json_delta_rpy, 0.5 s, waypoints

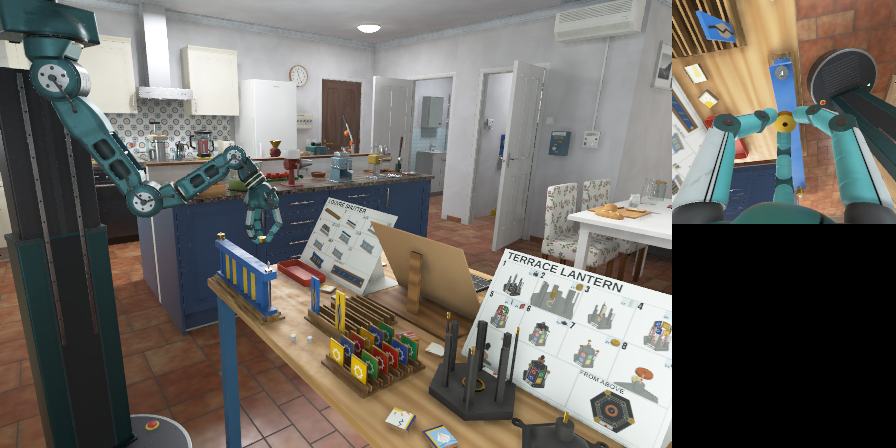R 378 367 248, 0 0 -100, -81 -58 0, 21, tips 0 -18 152, 18 10 152, -16 9 152. Base. Camera 1257 -399 589, -60 76 -25, 78 62 2

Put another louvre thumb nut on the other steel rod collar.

{"arm": {"position": {"x": -0.2, "y": -1.2, "z": 1.2}, "rotation": {"roll": 0.1, "pitch": -0.1, "yaw": 0.0}, "grip": 0.04, "thumb": {"thumb_x": 0.0, "thumb_y": 8.5, "thumb_z": -4.1}, "index": {"index_x": -9.0, "index_y": -6.0, "index_z": -4.0}, "middle": {"middle_x": 11.0, "middle_y": -4.0, "middle_z": -5.0}}, "base": {"forward": 28.2, "left": 0.7, "turn_left": 2.6}}
